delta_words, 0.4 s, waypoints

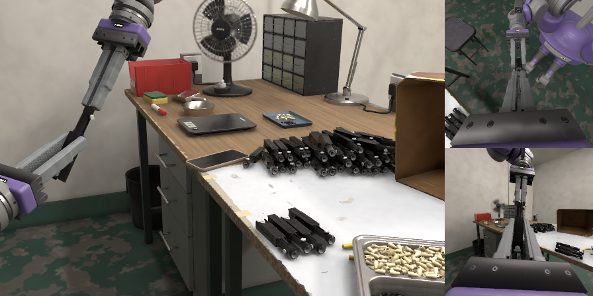R -229 227 694, 44 -25 86, 90 7 -44, 19. L -202 174 741, -33 77 -55, -91 -10 41, 5. Camera 1172, 0 32 95, 100 0 0

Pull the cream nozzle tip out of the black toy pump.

R right 2 up 3 away 3 tipaway 0 close 19 L right 1 tipaway 0 close 5
